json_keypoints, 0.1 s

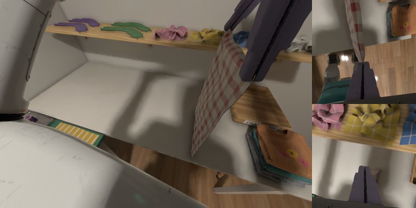R 600 -20 1192, 23 30 -93, 19 -95 -26, 2. L 330 -46 1192, -2 -21 -98, 13 -97 20, 2. Base. Head 24 49. Camera 141 32 1280, 60 26 -76, 41 -91 0
{"right": {"points": [573.1, -56.0, 1303.3, 598.3, -9.4, 1195.1, 602.6, -30.1, 1189.4]}, "left": {"points": [333.2, -20.7, 1309.6, 331.8, -56.7, 1194.6, 329.0, -34.9, 1190.0]}, "base": [0.0, 0.0, 0.000], "head": [0.418, 0.860]}

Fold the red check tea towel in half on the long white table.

{"right": {"points": [573.3, -49.3, 1300.3, 598.7, -3.0, 1192.0, 602.8, -23.1, 1186.4]}, "left": {"points": [333.5, -13.9, 1306.6, 332.0, -48.9, 1191.4, 329.5, -29.3, 1187.2]}}
